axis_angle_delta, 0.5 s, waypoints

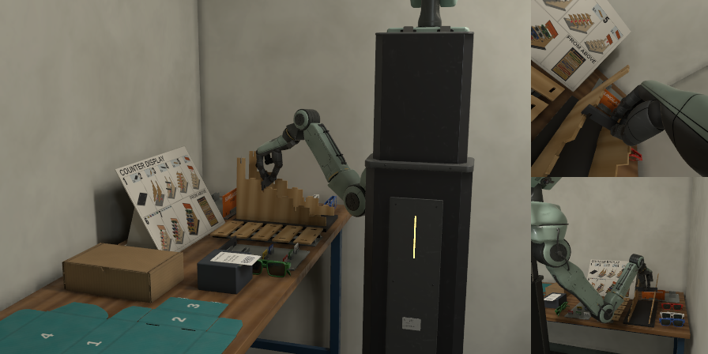R 391 558 152, 20 11 -97, 13 98 13, 0, tips 20 44 148, 32 61 150, 7 65 150, -14 52 67. Base. Camera -1828 -139 656, 93 30 -21, 30 -95 -1

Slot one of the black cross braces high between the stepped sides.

position: -0.3 -0.1 0.0; rotation: 0.66 0.74 0.14 3.0; gripper: 0.0; thumb: 0.2 2.3 -0.9; index: -0.4 -1.3 -0.6; middle: 0.0 -0.9 -0.5; ring: 0.0 0.0 0.0
